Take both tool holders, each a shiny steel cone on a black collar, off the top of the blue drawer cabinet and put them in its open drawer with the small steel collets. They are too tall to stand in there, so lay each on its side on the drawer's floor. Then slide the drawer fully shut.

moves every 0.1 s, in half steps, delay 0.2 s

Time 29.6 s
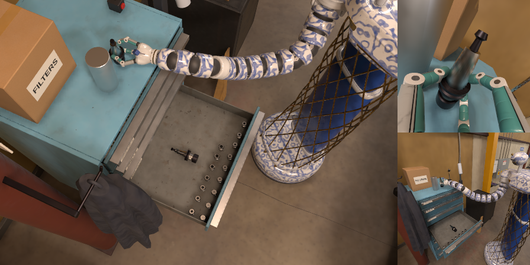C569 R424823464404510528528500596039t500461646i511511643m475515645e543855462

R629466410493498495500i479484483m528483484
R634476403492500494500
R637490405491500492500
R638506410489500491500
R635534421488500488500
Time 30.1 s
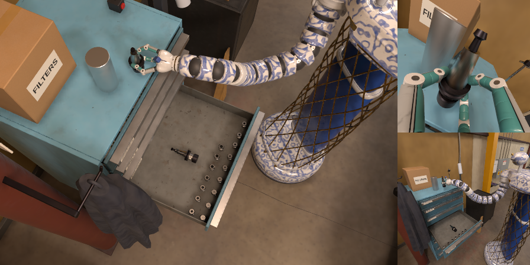C569 R450817446405516526526502596037t500461646i506512641m476515645e555855452

R628560436485500489500e564542469
R611592455484502487500
R594614474481502488500
R575634493482502486500
R560642507481502488500
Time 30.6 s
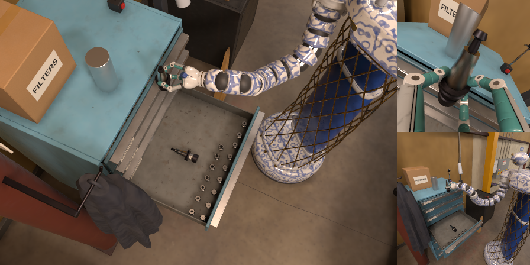C569 R474831435406526523526508596037t500461646i505512640m476515645e567866447

R549652517482504486500
R546650520481504488500
R545652522481504488500e529602550
R545650522480504487500
R544652524480504485500
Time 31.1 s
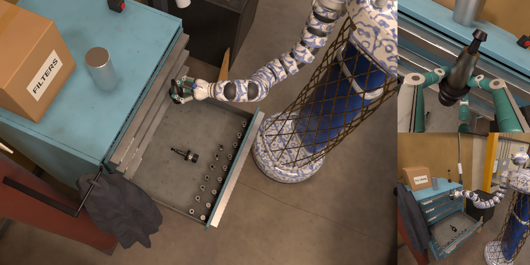C569 R483858436409535520527516595037t500462646i505512640m476515645e571883454

R543650521480502485500
R543650521481502483500
R544650519480502480500e544586543
R542652518480502476500
R541648516478500471500
